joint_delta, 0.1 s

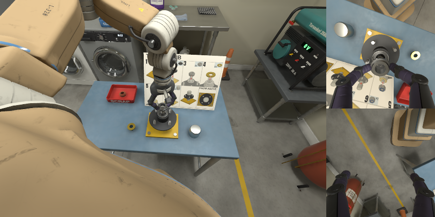R joints -13 131 18 118 -70 35 45, 298 -434 335, 0 0 -100, 0 100 0, 126, tips 0 -74 146, 0 74 147. L joints 110 32 -118 116 -67 8 133, 348 242 181, 0 0 -100, -79 61 0, 36, tips 0 26 145, 0 -27 146. Torso joints 568. Base. Head 36 54. Camera 74 42 629, 48 34 -81, 58 -81 0

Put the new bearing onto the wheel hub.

L483498495493507484494485t500484495i500523492 B500500500
